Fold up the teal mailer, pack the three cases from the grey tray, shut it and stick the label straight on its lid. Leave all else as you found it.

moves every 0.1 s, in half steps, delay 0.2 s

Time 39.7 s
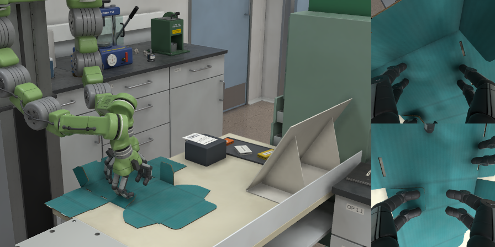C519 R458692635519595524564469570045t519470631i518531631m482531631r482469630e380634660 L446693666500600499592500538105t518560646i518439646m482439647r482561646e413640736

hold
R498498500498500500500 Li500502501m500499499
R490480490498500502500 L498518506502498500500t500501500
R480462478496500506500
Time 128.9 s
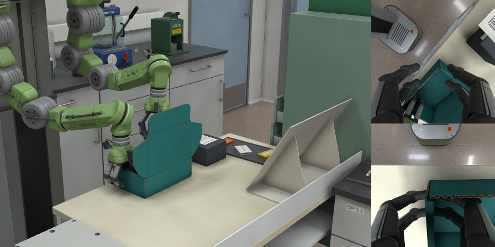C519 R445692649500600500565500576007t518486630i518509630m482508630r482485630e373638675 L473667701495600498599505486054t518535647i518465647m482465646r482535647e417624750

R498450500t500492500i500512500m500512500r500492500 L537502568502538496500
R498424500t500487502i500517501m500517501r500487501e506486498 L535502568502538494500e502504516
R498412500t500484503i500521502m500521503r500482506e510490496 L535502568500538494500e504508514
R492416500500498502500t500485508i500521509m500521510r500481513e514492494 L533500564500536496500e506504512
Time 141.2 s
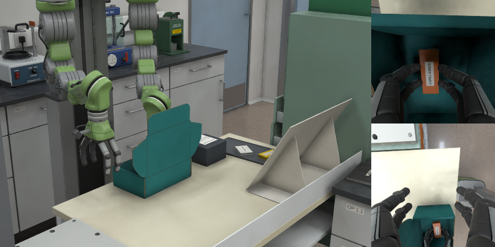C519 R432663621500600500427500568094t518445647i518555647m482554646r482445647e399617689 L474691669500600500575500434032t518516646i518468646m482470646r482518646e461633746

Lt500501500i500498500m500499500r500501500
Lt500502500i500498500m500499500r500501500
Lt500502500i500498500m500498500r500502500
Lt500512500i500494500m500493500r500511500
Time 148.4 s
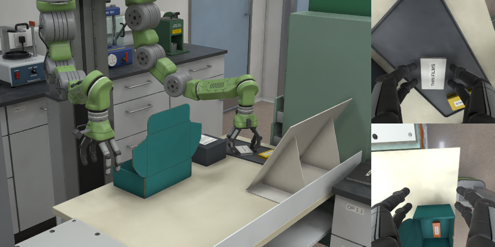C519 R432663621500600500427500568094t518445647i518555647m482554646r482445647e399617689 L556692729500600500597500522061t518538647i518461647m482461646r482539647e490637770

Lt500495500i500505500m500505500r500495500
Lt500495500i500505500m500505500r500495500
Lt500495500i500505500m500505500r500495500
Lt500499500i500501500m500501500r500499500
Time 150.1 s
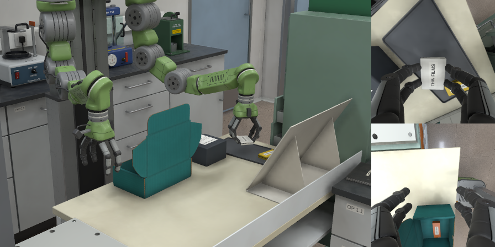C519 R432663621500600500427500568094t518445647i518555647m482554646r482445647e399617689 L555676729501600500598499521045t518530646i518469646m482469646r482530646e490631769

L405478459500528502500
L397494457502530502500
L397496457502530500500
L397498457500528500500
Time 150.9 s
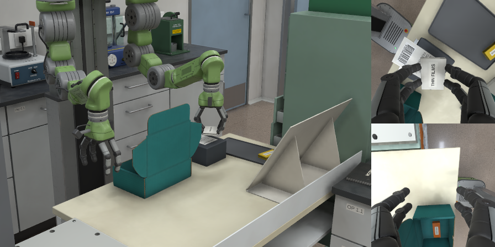C519 R432663621500600500427500568094t518445647i518555647m482554646r482445647e399617689 L517665711501600500598499480045t518530646i518469646m482469646r482530646e470629769

L405500447500528502500
L419506435500528502500
L433510421498528502500
L437512413498528502500
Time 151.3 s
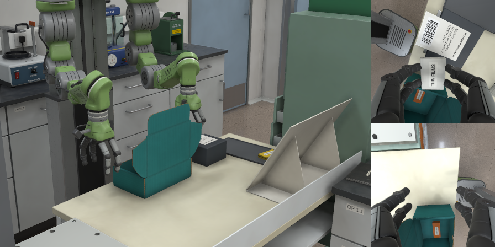C519 R432663621500600500427500568094t518445647i518555647m482554646r482445647e399617689 L496666700501600501592500460045t518530646i518469646m482469646r482530646e465629764

L437514413498528502500
L437512413498528500500
L441510419498526500500
L463504450498516500500
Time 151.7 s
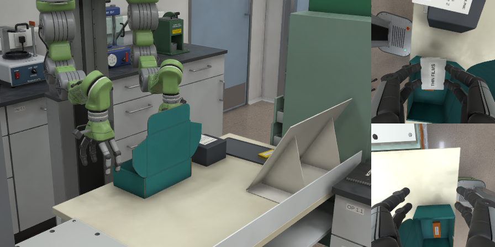C519 R432663621500600500427500568094t518445647i518555647m482554646r482445647e399617689 L482669681500600501581501441045t518530646i518469646m482469646r482530646e463628750

hold
hold
hold
hold
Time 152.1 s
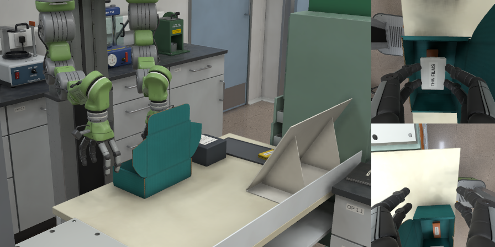C519 R432663621500600500427500568094t518445647i518555647m482554646r482445647e399617689 L475670671501600501575500434045t518530646i518469646m482469646r482530646e462627745

L500500502498500500500
L500516500
L500544502500498500500
L502562504
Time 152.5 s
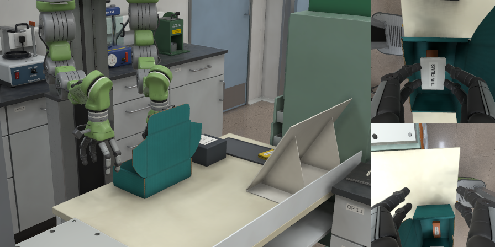C519 R432663621500600500427500568094t518445647i518555647m482554646r482445647e399617689 L476670671500600500575499434045t518530646i518469646m482469646r482530646e462628745

L502568504
L500558504
L500540504
L500522504
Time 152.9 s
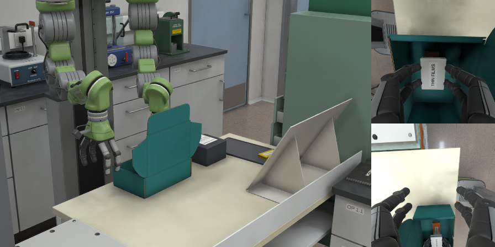C519 R432663621500600500427500568094t518445647i518555647m482554646r482445647e399617689 L476684672500600501576500434045t518530646i518469646m482469646r482530646e462634747

hold
hold
hold
hold
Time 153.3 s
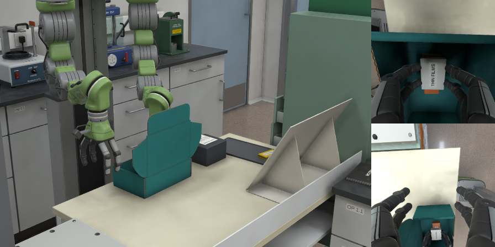C519 R432663621500600500427500568094t518445647i518555647m482554646r482445647e399617689 L476688672500600500576500434045t518530646i518469646m482469646r482530646e462635747

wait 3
Lt500489497i500516496m500515496r500485496
Lt500499500i500501500m500501500r500499500
Lt500501500i500499500m500499500r500501500
Lt500502500i500499500m500499500r500501500
Lt500502500i500499500m500499500r500502500
Lt500502500i500498500m500498500r500502500
Lt500506500i500494500m500493500r500507500
Li500495500m500494500r500506500
Lm500496500r500504500
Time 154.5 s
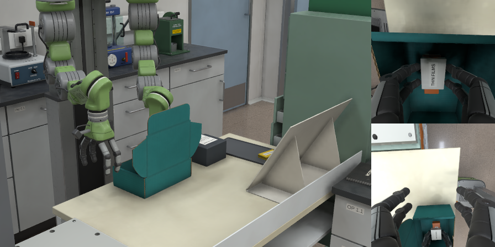C519 R432663621500600500427500568094t518445647i518555647m482554646r482445647e399617689 L476688672500600500576500434051t518534647i518466647m482466646r482534646e462635747

hold
hold
hold
L502474504
L500450504
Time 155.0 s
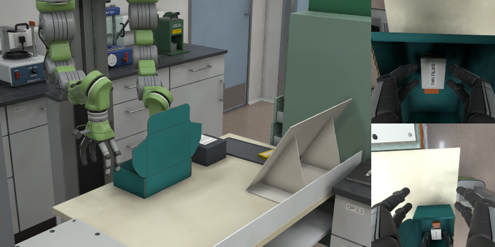C519 R432663621500600500427500568094t518445647i518555647m482554646r482445647e399617689 L476688672500600500576500434061t518539646i518462647m482461646r482538646e462635747

L500434502
L502430506
L516430530500502500500
L533438556500504502500
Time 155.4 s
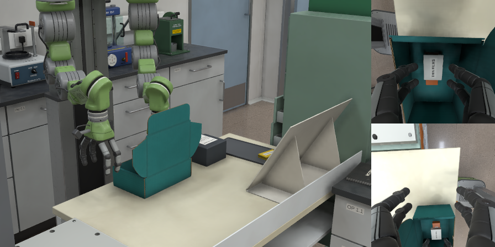C519 R432663621500600500427500568094t518445647i518555647m482554646r482445647e399617689 L476676672501600500576499434061t518539646i518462647m482461646r482538646e462631746

L549458573500504502500
L559480583502504500500
L563492589502504500500
L563494587502506500500
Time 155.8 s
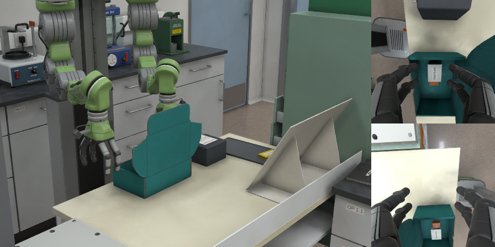C519 R432663621500600500427500568094t518445647i518555647m482554646r482445647e399617689 L486666686500600499574499432061t518539646i518462647m482461646r482538646e464629757

L569494575
L577496563502504498500
L591500545502506498500
L600504529
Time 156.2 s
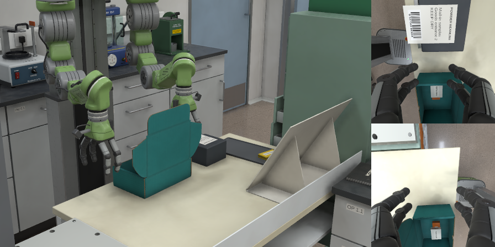C519 R432663621500600500427500568094t518445647i518555647m482554646r482445647e399617689 L500665702500600499571499430061t518539646i518462647m482461646r482538646e466628767

L604504521502504500500
L602502519500504498500
L602502519500504498500
L602502521500504498500
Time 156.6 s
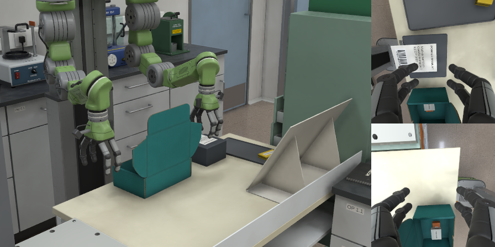C519 R432663621500600500427500568094t518445647i518555647m482554646r482445647e399617689 L522666707499600500569500428061t518539646i518462647m482461646r482538646e476626765

L604502521500506498500
L602502519
L602502519498504498500
L604502519498504498500
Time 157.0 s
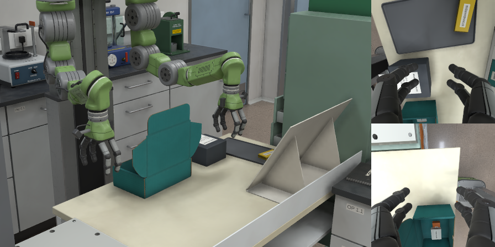C519 R432663621500600500427500568094t518445647i518555647m482554646r482445647e399617689 L545667712499600500566501425061t518539646i518462647m482461646r482538646e489622761

L604502519500504498500
L602500519500504498500
L602500519498506496500
L596500517
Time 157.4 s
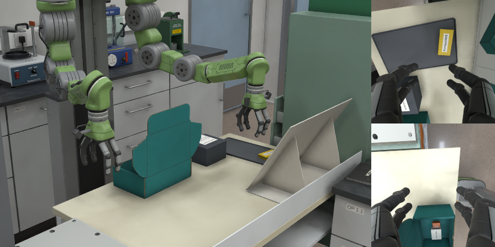C519 R432663621500600500427500568094t518445647i518555647m482554646r482445647e399617689 L567667716498600501564502423061t518539646i518462647m482461646r482538646e504615758

L558500511
L520498504
hold
L496494500500502498500
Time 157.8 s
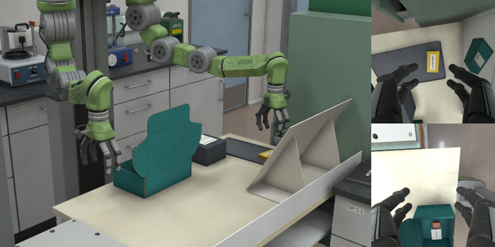C519 R432663621500600500427500568094t518445647i518555647m482554646r482445647e398617689 L581668718499600500563500422061t518539646i518462647m482461646r482538646e514609757

hold
hold
L498500500
hold
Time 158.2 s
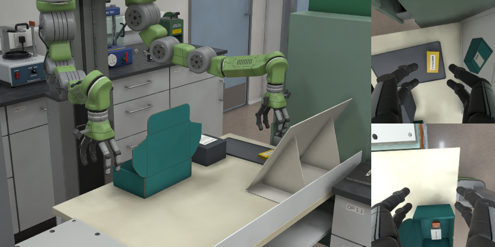C519 R432663621500600500427500568094t518445647i518555647m482554646r482445647e399617689 L580668718500600500562500421061t518539646i518462647m482461646r482538646e514609757

L496498500
L496498498
hold
hold
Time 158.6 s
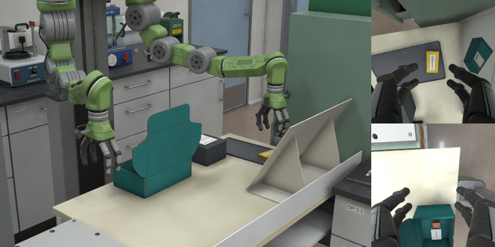C519 R432663622500600500427500568094t518445647i518555647m482554646r482445647e399617689 L580668718500600500562500421061t518539646i518462647m482461646r482538646e513609757

hold
L494544500
L492586500
L492596500
Re502502496 L498580500e506498494
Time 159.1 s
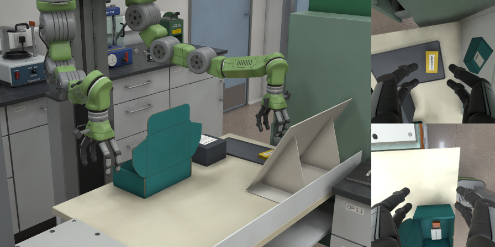C519 R432663622500600500427500568094t518445647i518555647m482554646r482445647e399617689 L580674717500600500562500421061t518539646i518462647m482461646r482538646e513612757

L498560502
L498536502
L496518504
hold
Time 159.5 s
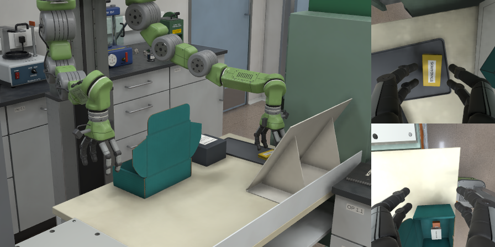C519 R432663621500600500427500568094t518445647i518555647m482554646r482445647e399617689 L580690717500600500562501421061t518539646i518462647m482461646r482538646e514612756

hold
hold
L498500502t500497500i500503500m500503500r500497500
Lt500495500i500505500m500505500r500495500
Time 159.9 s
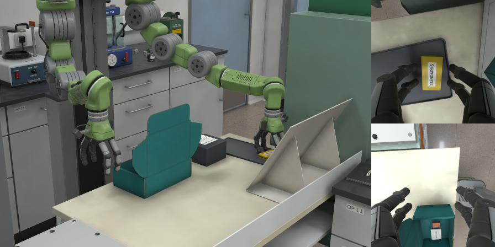C519 R432663622500600500427500568094t518445647i518555647m482554646r482445647e399617689 L580691717500600500562500421061t518539646i518462647m482461646r482539646e514613756

Lt500495500
Lt500495500i500505500m500505500r500495500
Lt500495500i500505500m500505500r500495500
Lt500495500i500505500m500505500r500495500
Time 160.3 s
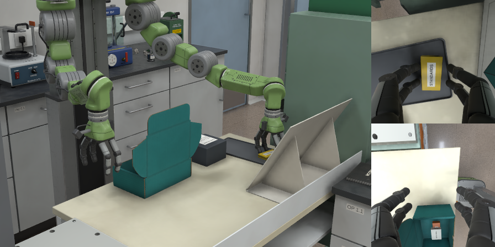C519 R432663621500600500427500568094t518445647i518555647m482554646r482445647e399617689 L580691717500600500562500421051t518534647i518466647m482466646r482534646e514613756

Lt500495500i500505500m500505500r500496500
Lt500495500i500505500m500505500r500495500
Lt500495500i500505500m500505500r500496500
Lt500499500i500502500m500505500r500496500
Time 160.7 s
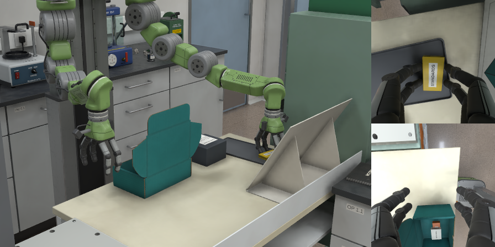C519 R432663621500600500427500568094t518445647i518555647m482554646r482445647e399617689 L580691717500600500562500421041t518529647i518471647m482471646r482530646e514613756

Lt500496499i500506498m500505499r500495499
Lt500488496i500518494m500516495r500484495
Lt500480493i500528490m500527490r500473491
Lt500478492i500530489m500529489r500470489
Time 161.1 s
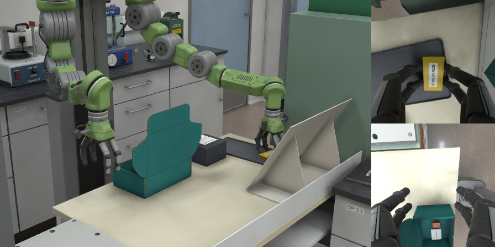C519 R432663621500600500427500568094t518445647i518555647m482554646r482445647e399617689 L580691717500600500562500422039t518528647i518473646m482473646r482528646e514613756

hold
hold
hold
hold
L496494504
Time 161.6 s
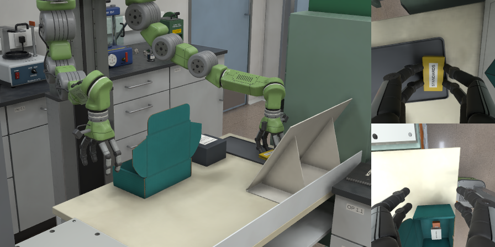C519 R432663621500600500427500568094t518445647i518555647m482554646r482445647e399617689 L580691717500600500562500422037t518526646i518474646m482474646r482527646e514613756

hold
hold
hold
L498480502e500510500
L496458502
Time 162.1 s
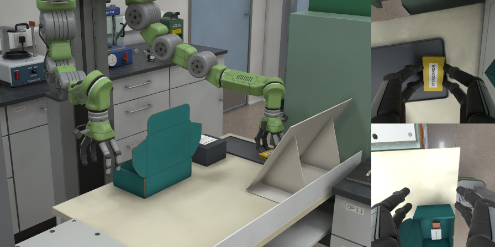C519 R432663622500600500427500568094t518445647i518555647m482554646r482445647e399617689 L580691717500600500562500422037t518526646i518474646m482474646r482527646e514613756

L496430502
L494406500
L474402498
L448414493500498502500
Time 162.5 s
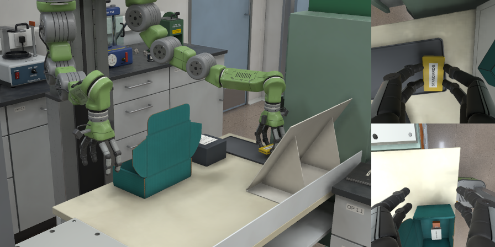C519 R432663621500600500427500568094t518445647i518555647m482554646r482445647e399618689 L580680717501600500562500421037t518526646i518474646m482474646r482527646e512613757

L420448489500496502500
L402480485502494502500
L394496483
L396498483500496502500
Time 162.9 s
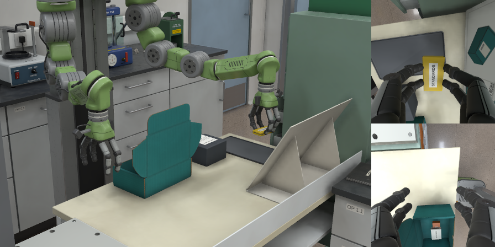C519 R432663622500600500427500568094t518445647i518555647m482554646r482445647e399618689 L567666715501600499564499423037t518526646i518474646m482474646r482527646e501617759

L394500483500496502500
L394500483502496502500
L396500483502494502500
L396500485
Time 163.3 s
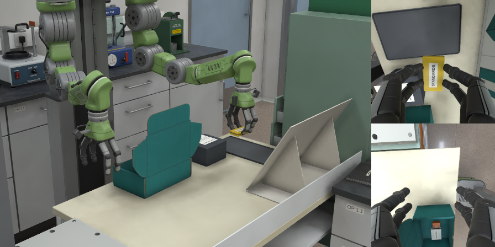C519 R432663621500600500427500568094t518445647i518555647m482554646r482445647e399618689 L545665711501600499566499425037t518526646i518474646m482474646r482527646e486623762

L394498485500496502500
L394498483500496502500
L396500483500496502500
L396500483502496502500
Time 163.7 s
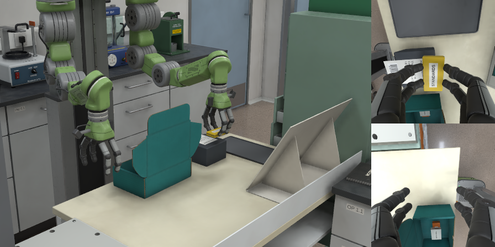C519 R432663621500600500427500568094t518445647i518555647m482554646r482445647e399618689 L523665707501600499569499427037t518526646i518474646m482474646r482527646e474626765

L398502479502494502500
L404502471
L419508451500496502500
R506498502 L433512429500496502500
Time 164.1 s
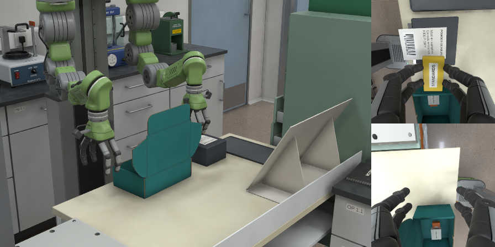C519 R432663621500600500427500568094t518445647i518555647m482554646r482445647e399618689 L501665702501600500571499430037t518526646i518474646m482474646r482527646e466628767

R532494500500496500500 L439514417500496502500
R556490497500494500500 L441514417498496502500
R542490497 L443512419498496500500
R516494502 L445510423498496500500
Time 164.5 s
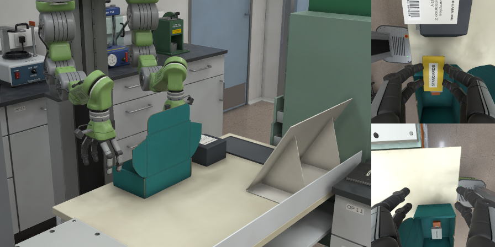C519 R437662621500600500426500567094t518445647i518555647m482555646r482445647e402616687 L486668687500600501573501432037t518526646i518474646m482474646r482527646e464629755

L463504452
hold
hold
hold
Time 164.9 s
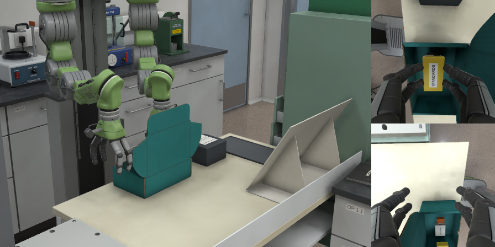C519 R440662621500600500425500566094t518445647i518555647m482555646r482445647e403616687 L477670673500600501575500434037t518526646i518474646m482474646r482527646e462629746

hold
hold
L502500500
L502500502
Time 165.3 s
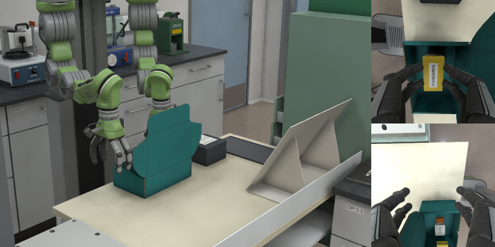C519 R440661621500600500425500566094t518445647i518555647m482555646r482445647e403616687 L477670673500600500575500433037t518526646i518474646m482474646r482527646e462629746

L502500502
R500496504
hold
L500498504
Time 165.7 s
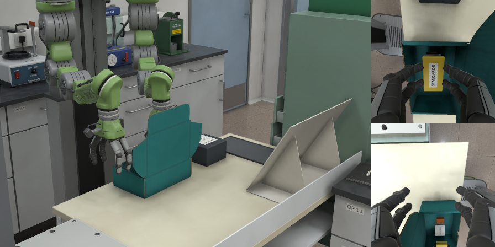C519 R440662621500600500425500566094t518445647i518555647m482555646r482445647e403616687 L477670673500600500575500433037t518526646i518474646m482474646r482527646e463629746

L500510504
L500546502500498500500
R506498502 L502574502
R528496496 L502566504
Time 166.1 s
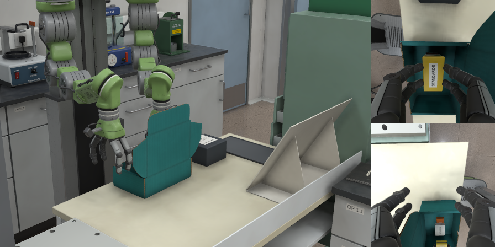C519 R440661621500600500425500566094t518445647i518555647m482555646r482445647e403616687 L478672673500600500575500434037t518526646i518474646m482474646r482527646e462631746

R546496499500498500500 L500542504
R548500523 L500532502
R537504542 L500528504
R518502532 L500518506
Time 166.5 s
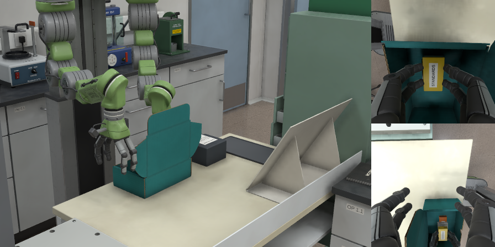C519 R447661620500600500425500566094t518445647i518555647m482555646r482445647e407615685 L478685673500600501575500434037t518526646i518474646m482474646r482527646e462636748

L498518508
hold
hold
hold
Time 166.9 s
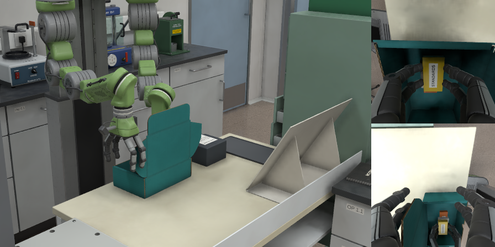C519 R450662626500600500424500566094t518445647i518555647m482555646r482445647e407616687 L478686673500600499575499434036t518526646i518474646m482474646r482527646e462636747

R466506530
R439512557
R445510563
R469504556
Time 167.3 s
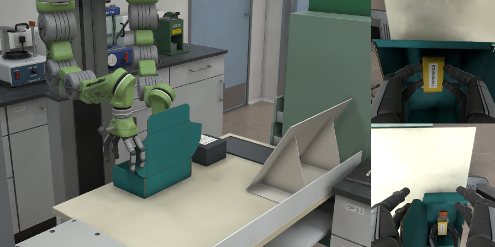C519 R446663629500600500425501566094t518445647i518555647m482555646r482444647e402619694 L478686672500600499575499434036t518526646i518474646m482474646r482526646e462636748

R495502548r500505501
R517500542r500507501
R535500538r500507501
R548500531r500506500
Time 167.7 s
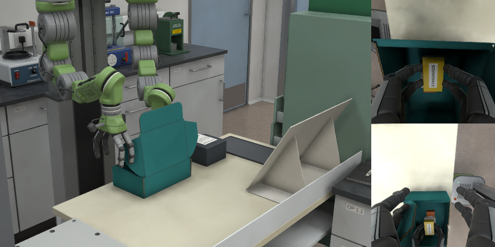C519 R441664640500600499425501566094t518445647i518555647m482555646r482441646e398621702 L478686672500600499575499434036t518526646i518474646m482474646r482527646e462636747

R558500519r500504500
R564500509
R566498495
R564498485r500498500
